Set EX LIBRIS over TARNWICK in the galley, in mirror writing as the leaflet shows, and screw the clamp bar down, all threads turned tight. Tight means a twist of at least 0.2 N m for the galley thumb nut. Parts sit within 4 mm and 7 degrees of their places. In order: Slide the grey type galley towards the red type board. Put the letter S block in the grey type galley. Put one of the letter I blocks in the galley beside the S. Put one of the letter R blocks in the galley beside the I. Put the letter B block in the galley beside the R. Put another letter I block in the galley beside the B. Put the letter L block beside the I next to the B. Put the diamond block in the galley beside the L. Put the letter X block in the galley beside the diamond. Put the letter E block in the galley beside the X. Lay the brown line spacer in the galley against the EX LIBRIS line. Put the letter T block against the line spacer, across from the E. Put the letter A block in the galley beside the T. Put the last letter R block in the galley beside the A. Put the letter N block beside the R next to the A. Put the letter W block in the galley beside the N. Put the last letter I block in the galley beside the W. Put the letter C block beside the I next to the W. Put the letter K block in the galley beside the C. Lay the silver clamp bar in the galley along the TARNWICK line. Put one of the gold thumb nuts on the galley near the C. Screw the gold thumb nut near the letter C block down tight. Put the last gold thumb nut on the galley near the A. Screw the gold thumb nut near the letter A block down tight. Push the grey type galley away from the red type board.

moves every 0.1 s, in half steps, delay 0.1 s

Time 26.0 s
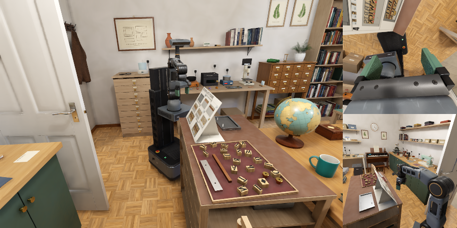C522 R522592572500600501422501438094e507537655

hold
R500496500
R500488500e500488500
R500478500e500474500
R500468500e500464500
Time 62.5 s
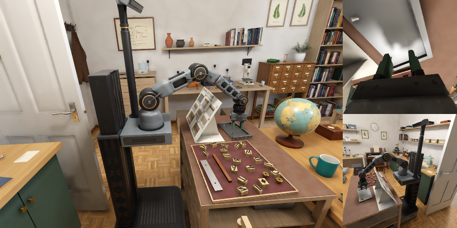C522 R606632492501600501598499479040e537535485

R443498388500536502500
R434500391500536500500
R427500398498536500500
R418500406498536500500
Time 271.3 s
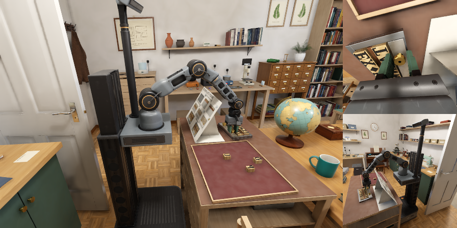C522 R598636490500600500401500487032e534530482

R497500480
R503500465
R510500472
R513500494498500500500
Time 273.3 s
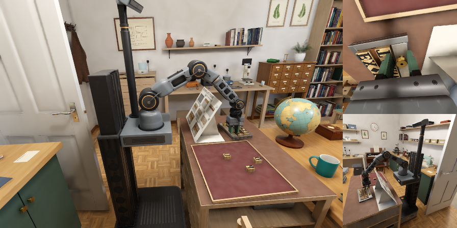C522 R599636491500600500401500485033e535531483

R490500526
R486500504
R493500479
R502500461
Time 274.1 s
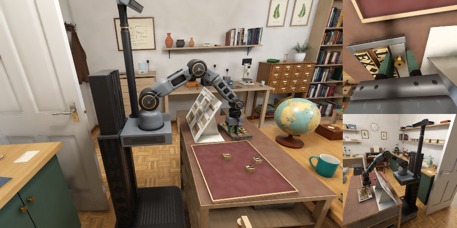C522 R598636487500600500401500485033e534529481

R507500521
R498500537
R497500545
R495500543
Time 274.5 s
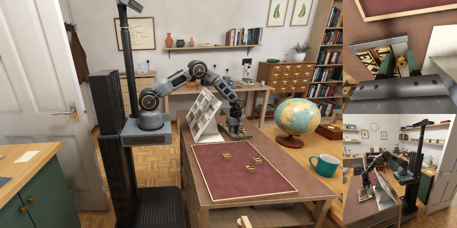C522 R599636490500600500401500485033e535531482

R490500528
R486498504
R491498479
R502500461
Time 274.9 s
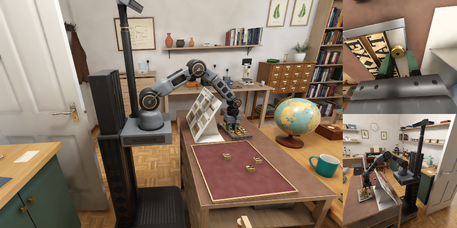C522 R597636495500600499401500485032e534530485

R505502455
R505500457
R510500472
R513500494
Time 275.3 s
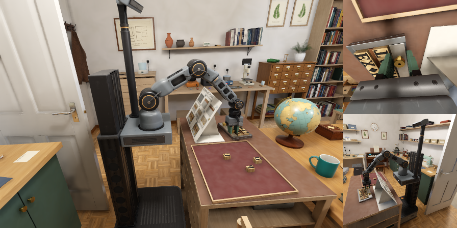C522 R598636486500600500401500485032e535530480

R507500519
R498500539
R495500547
R495500543
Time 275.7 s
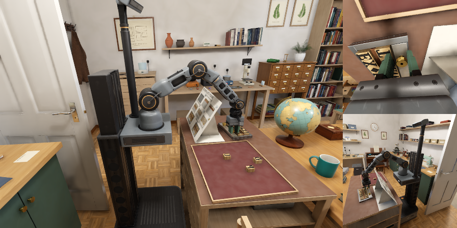C522 R599636490500600500401500485032e535531482

R490500526
R486498504
R493498479
R502500461
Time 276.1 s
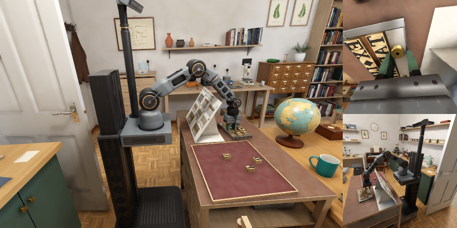C522 R597636495500600499401500485032e534529485

R505502453
R505500455
R510500474
R514500496
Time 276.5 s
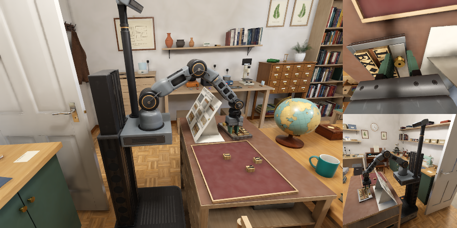C522 R598636487500600500401500485033e534529480

R507500519
R498500537
R497500547
R495500543
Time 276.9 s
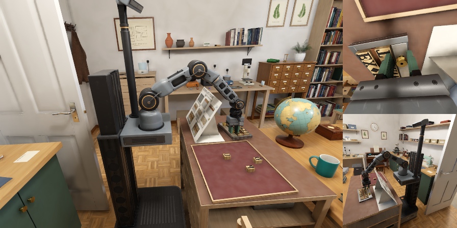C522 R599636490500600500401500485033e535531482

R490500526
R486500504
R491498481
R501498465
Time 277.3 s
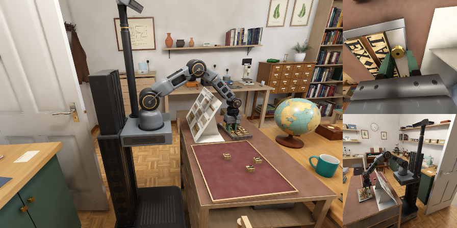C522 R597636495500600499401500485032e534530485

R501500471
hold
hold
hold
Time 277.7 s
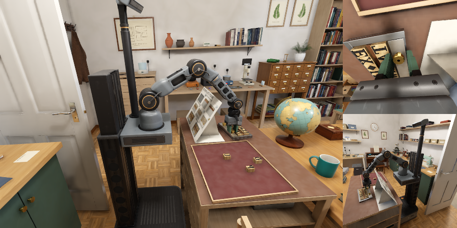C522 R597636491500600500401500485033e534529482

R499502480
R504502465
R510500472
R513500494
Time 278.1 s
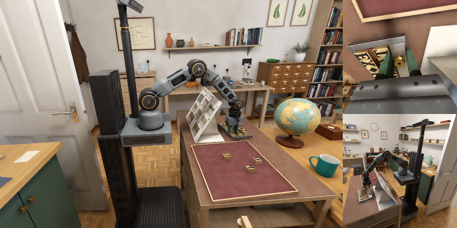C522 R598636487500600500401500485032e534529481

R507500521
R500500538
R497500545
R495500543
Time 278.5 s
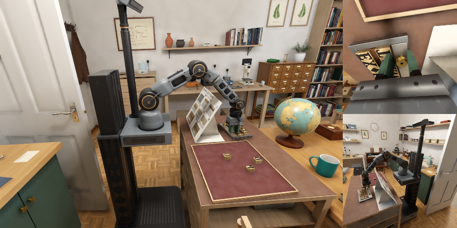C522 R599636490500600500401500485033e535531482

R490500528
R487500506
R491498479
R500498462
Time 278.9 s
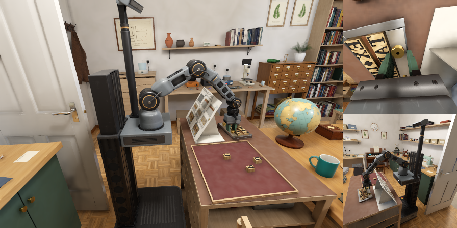C522 R597636495500600500401500485033e534529484

R505500453
R505500455
R510500472
R514500496
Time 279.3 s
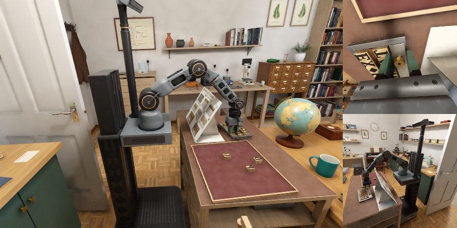C522 R598636487500600500401500485033e534529480

R507500521
R498500537
R497500545
R495500543
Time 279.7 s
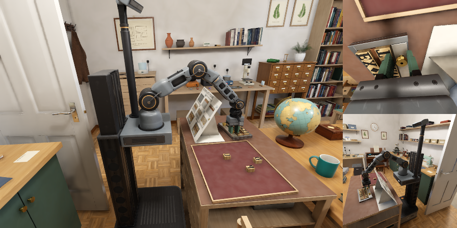C522 R599636490500600500401500485032e535531482

R490500528
R487500506
R493498479
R502498461
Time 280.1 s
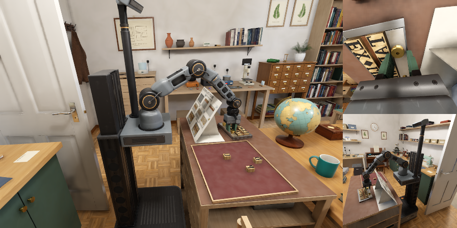C522 R597636495500600499401500485032e534530485

R505500455
R505500457
R510500474
R513500494
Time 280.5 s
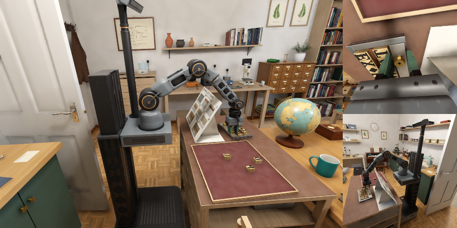C522 R598636486500600500401500485032e535530480

R507500519
R498500539
R495500547
R495500543
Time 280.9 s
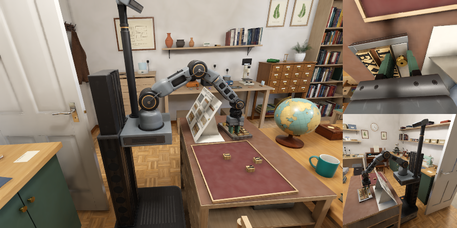C522 R599636489500600500401500485033e535531482

R490500526
R487500506502500500500
R493498481
R503498465
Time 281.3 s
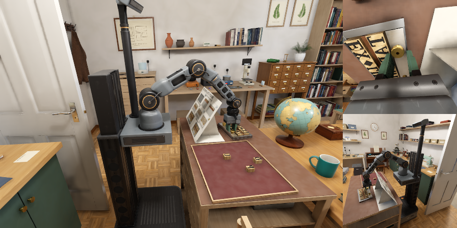C522 R597636495500600500401500485032e534530485

R505500471
R506502489
hold
R502500502
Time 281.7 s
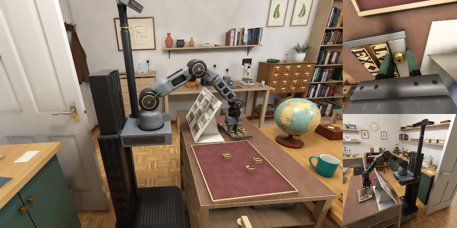C522 R598636491500600500401500485032e535530482

hold
R500500500500500500483
hold
hold
hold
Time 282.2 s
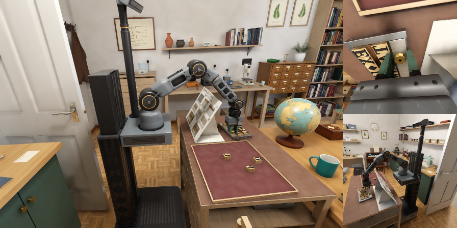C522 R598636491500600500401500485032e535530482

hold
hold
R500498500500512500500
R500498500500532500500
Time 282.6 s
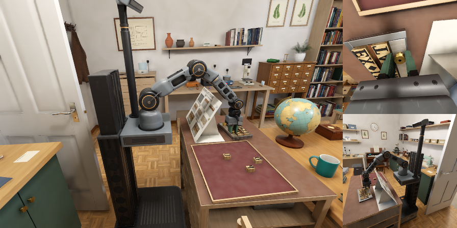C522 R598636491500600500401500486026e535530482

R500498500500546500500
R500498500500552500500
R500500500500540500500
R500500500500520500500
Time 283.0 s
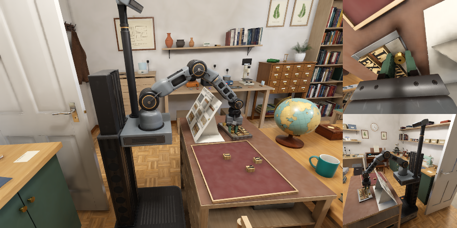C522 R598636491500600500402500522026e535530482

hold
hold
R500500500500516500500
R500500500500532500500
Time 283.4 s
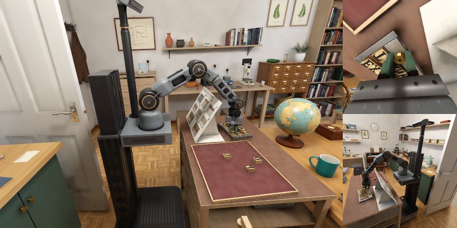C522 R598636491500600500403500526026e535530482

R500500500500540498500
R500500500500542500500
R500500500500540500500
R500500498500538500500
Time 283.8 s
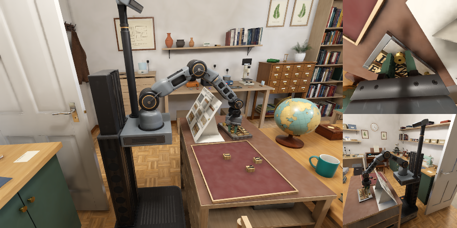C522 R598636491500600500417500555027e535530483

R500500498500524500500
R500500500
hold
hold
R500500500500522500500
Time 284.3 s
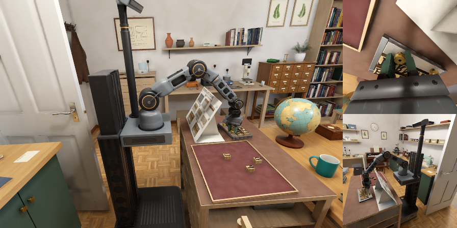C522 R598636491500600500423500564026e535530482

R500500500500542500500
R500500500500548500500
R500500500500546498500
R500500500500528498500
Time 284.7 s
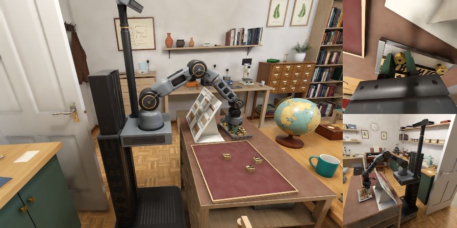C522 R598636491500600500444500583026e535530483

R500500500500512500500
hold
hold
R500500500500500500510
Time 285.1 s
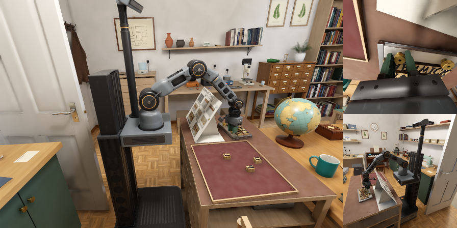C522 R598636491500600500452500588026e535530483

R500500500500500500508
hold
hold
hold
hold
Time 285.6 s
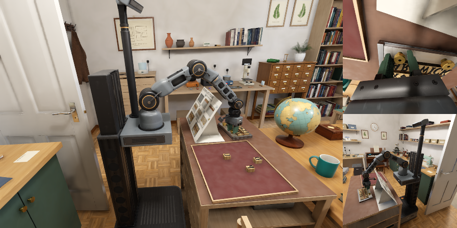C522 R598636491500600500452500588034e535530483

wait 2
R500486500
R500476500
R502478498500492500500
R503488495500478500466
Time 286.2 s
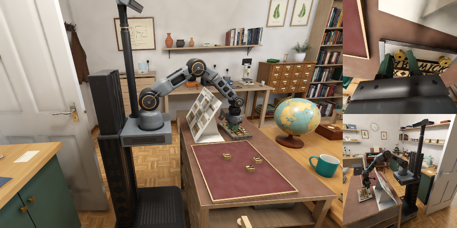C522 R598632491500600500451500587034e534528482

R509494491500458500500
R512498488500438500500
R514500484500422500500
R517500481500410500500
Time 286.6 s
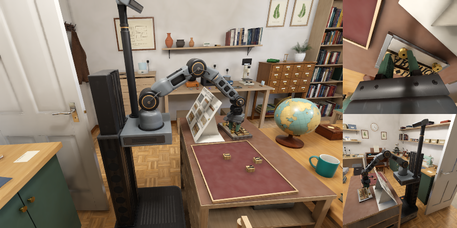C522 R601631488500600500417500555027e534529481

R517500481500406500500
R518500483498404500500
R517500481498404500500
R517500481500406500500
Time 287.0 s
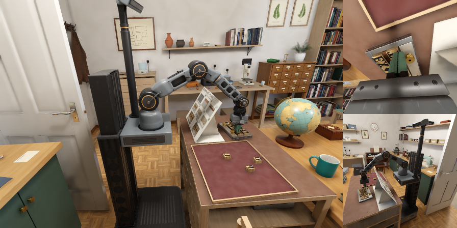C522 R604631484500600500400500495000e535531479

R517500481500406500500
R517500481498406500500
R517500481498404500500
R517500481500404500500
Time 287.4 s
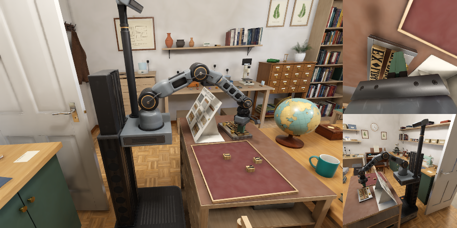C522 R608631480500600500436500423000e537535477

R517500481500408500500
R516502483498410500500
R514502486498424500500
R510506488500442500500
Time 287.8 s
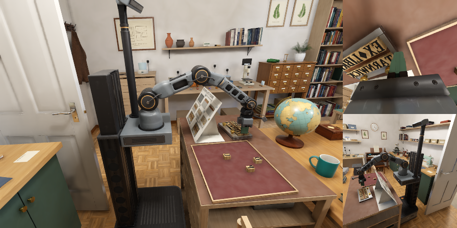C522 R612632476500600500498500400000e539538475

R505518493500466500500
R504528497500484500500
R502526500
R500516500
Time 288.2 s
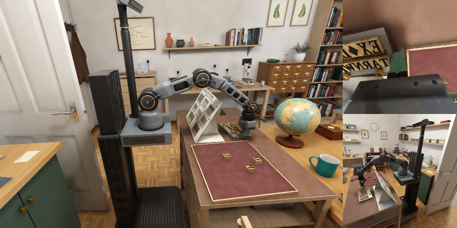C522 R613636475500600500515500401000e540541474

R500506500
hold
hold
R498500500
hold
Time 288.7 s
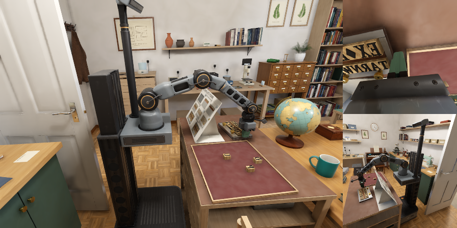C522 R613637475500600500514500401000e541543474

R500502500
R500510502
R500520502
R500520502
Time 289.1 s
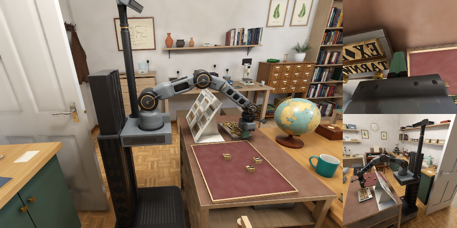C522 R613638475500600500514500401000e541543474

R500514502
R499508504
R499504506
R499500508
